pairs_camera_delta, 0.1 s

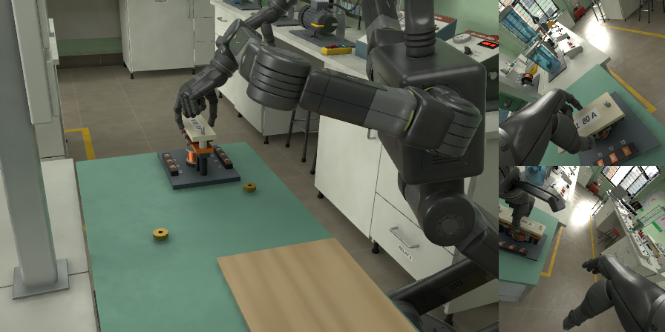R 14 -295 1435, -2 91 42, -100 -2 -1, 96, tips 15 -12 123, 21 106 124, 4 106 125, -13 107 122, -28 104 102. L -125 -102 1250, -3 91 42, 95 -11 31, 37, tips 15 -12 125, 15 -83 126, 7 -45 63, -10 -43 55, -22 -42 50. Base. Camera 556, 2 -91 -42

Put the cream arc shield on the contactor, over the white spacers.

R: position x=+0 y=+0 z=+0 | L: position x=+0 y=-9 z=-6 grip=+7 thumb thumb_x=+0 thumb_y=+2 thumb_z=+0 index index_x=+0 index_y=-2 index_z=+0 middle middle_x=+0 middle_y=+1 middle_z=+7 ring ring_x=+0 ring_y=+2 ring_z=+7 little little_x=+1 little_y=+3 little_z=+6 | base forward=+0 left=+0 turn_left=+0.0
